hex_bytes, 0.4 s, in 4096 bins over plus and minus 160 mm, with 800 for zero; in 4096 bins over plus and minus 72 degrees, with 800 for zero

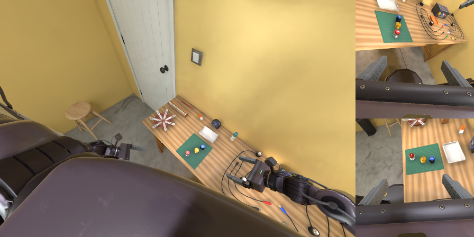R 271 584 126, -57 67 48, 72 12 69, 110. L -178 613 180, 85 53 1, 29 -44 -85, 110. Base. Camera 845, 0 82 57, 100 0 0

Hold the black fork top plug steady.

7C67FB8398008008000007B97D282A800800800000800800800
